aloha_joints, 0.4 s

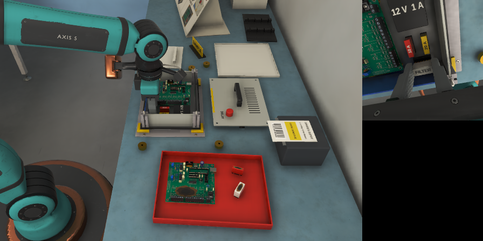R joints -30 -15 126 0 69 -157, 422 206 46, 0 0 -100, 11 -99 0, 30. Camera 582 -466 671, -8 70 -70, 99 11 0
[-0.518, -0.270, 2.201, 0.001, 1.212, -2.735, 0.28]

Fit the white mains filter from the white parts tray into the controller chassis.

[-0.519, -0.257, 2.231, 0.001, 1.168, -2.733, 0.19]
